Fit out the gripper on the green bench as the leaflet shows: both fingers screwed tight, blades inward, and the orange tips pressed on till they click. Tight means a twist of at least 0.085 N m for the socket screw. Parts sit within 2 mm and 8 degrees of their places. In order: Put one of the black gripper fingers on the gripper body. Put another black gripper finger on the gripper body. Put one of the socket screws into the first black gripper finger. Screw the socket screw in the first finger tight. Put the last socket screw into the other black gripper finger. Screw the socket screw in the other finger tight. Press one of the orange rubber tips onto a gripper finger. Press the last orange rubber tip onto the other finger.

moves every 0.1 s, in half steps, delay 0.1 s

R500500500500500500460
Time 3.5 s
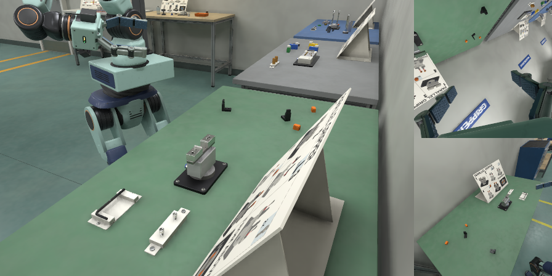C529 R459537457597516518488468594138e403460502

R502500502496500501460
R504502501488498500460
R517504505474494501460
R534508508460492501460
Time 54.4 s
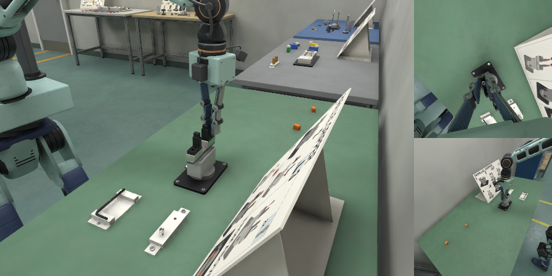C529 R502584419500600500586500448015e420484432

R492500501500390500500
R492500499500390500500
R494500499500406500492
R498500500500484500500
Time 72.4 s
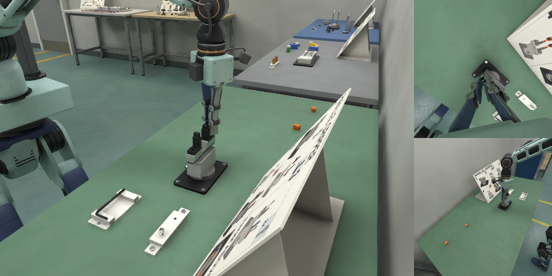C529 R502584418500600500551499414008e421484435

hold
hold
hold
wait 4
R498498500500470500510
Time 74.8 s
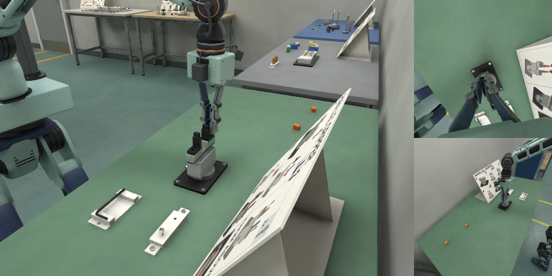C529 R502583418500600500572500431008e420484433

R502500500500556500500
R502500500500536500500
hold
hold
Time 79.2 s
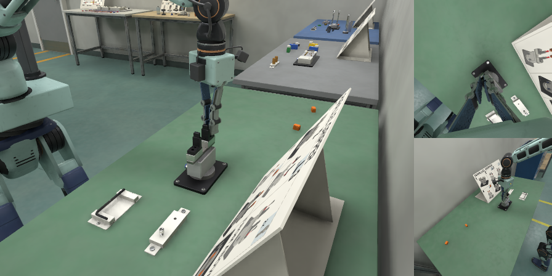C529 R502583418500600500556500417008e421484435

R500500500500512500500
hold
hold
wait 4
R498502502500470500510
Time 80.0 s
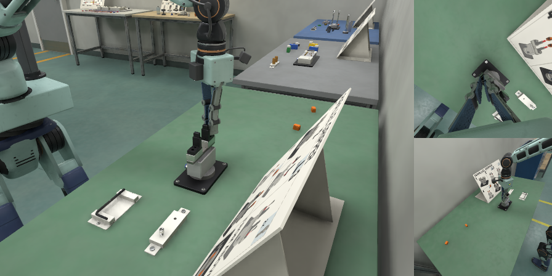C529 R502583418500600500552500414008e421484436

R498502502500438500507
R498500502500426500500
R498500500500426500500
R496500501500426500500
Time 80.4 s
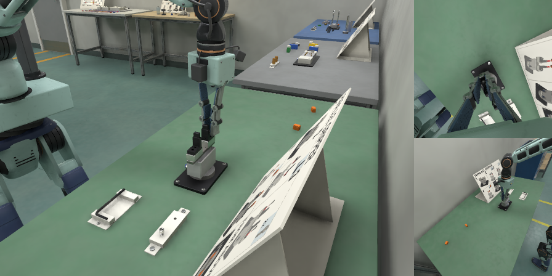C529 R502584418500600500583500445015e420484432

R496500501500424500500
R498498500500422500500
R498500500500432500485
R498500500500482500500
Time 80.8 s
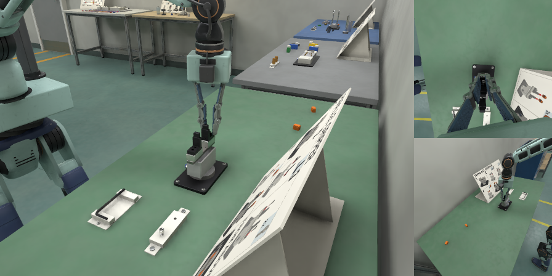C529 R501583418501600500600499499015e419483429

R502500500502534500500
R502500500502558500500
R502500500500562500500
R502500500498560500500
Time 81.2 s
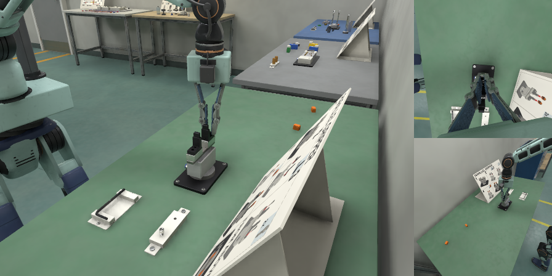C529 R501584418501600500597499476009e419483430

R502500500500560500500
R502500500500560500500
R502500498500562500500
R502500498500560500500
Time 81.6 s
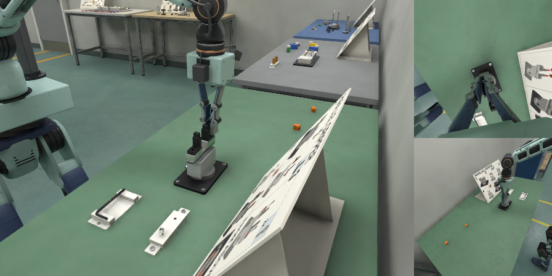C529 R502584418500600500576500435008e421484433

R500500498500554500500
R500500500500536500500
hold
hold
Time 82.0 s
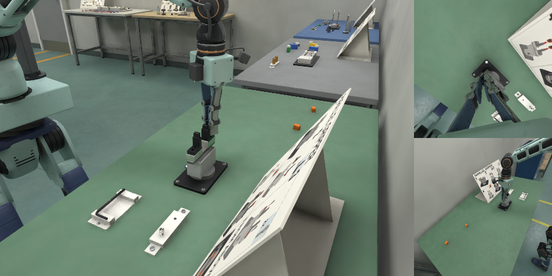C529 R502584418500600500552500414008e421484435

hold
R498500502500470500510
R498500502500438500507
R498500500500426500500
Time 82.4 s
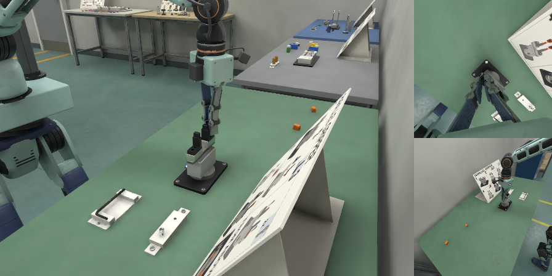C529 R502584418500600500564500423015e420484434

R498500500500426500500
R498500500500426500500
R498498500500424500500
R496500501500422502500e496502489
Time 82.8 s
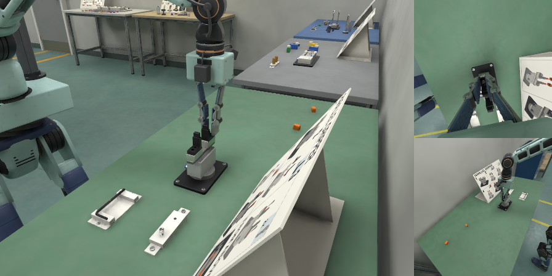C529 R502584418501600500595499470015e419483430

R496500501500432500485
R500500500500482500500
R502500498500532500500
R502500500500556500500
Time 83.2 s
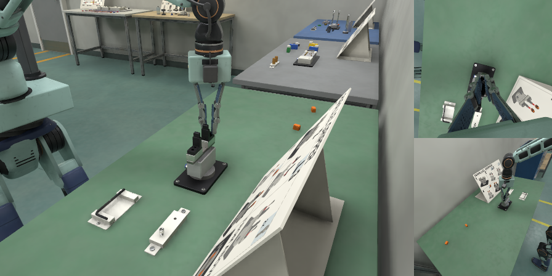C529 R501583418500600500600500499009e419484429

R502500500500562500500
R502500500500562500500
R502500500500562500500
R502500500500562500500
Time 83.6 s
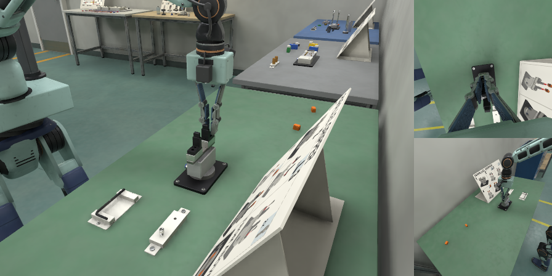C529 R502583418500600500589500455009e420484432

R502500498500560500500
R502500500500560500500
R500500500498556500500
R500500500500536500500
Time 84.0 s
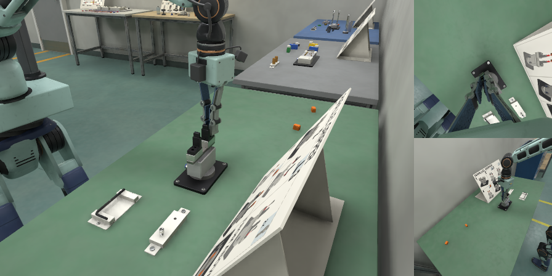C529 R502584418500600500561500420008e421484435

R500500500500514500500
hold
hold
R500500500500500500510
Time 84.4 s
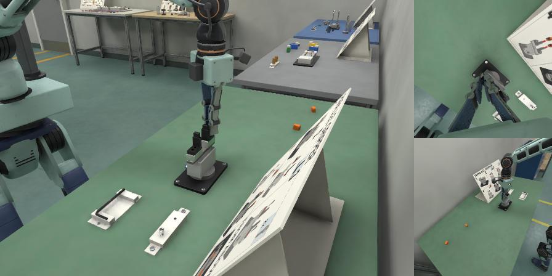C529 R502584418500600500551500414008e421484435

R500500500500500500508
hold
hold
R500498500
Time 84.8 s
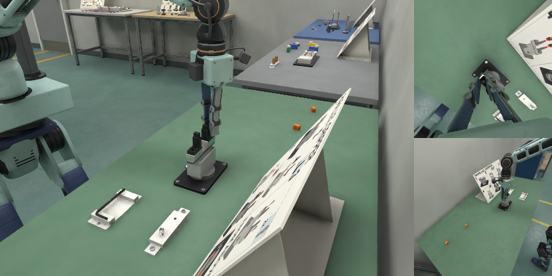C529 R502584418500600500551500414016e421484435

R500488502
R501474504
R503456506
R503446504500504500514
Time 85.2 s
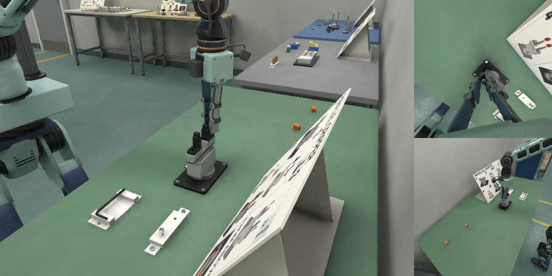C529 R502580418500600500551500414016e420482436

R500446490500514498500
R496452468499528496500
R489464435501546492500
R480480408500560486500
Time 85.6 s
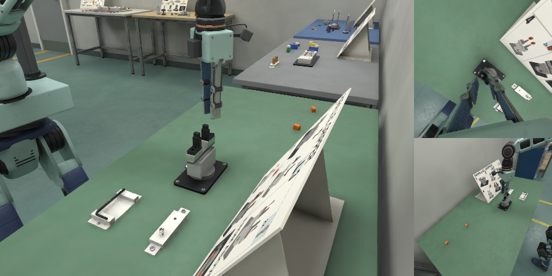C529 R502568414503600500537498407030e416478435

R473496393499566480500
R468510388499566480500
R462522387502566487500
R460532389503566495500
